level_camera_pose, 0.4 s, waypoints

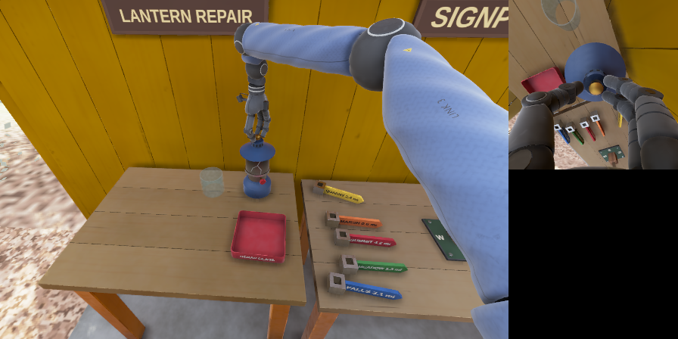R 9 487 826, 1 100 0, 54 -1 84, 33, tips 0 -28 176, 15 27 178, -15 27 178. Camera 803, 0 63 78, 100 0 0
R502622457501600500554499584033t500500500i500500500m500500500

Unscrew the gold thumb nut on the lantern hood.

R502622457501600500555500584027t500505500i500496500m500495500
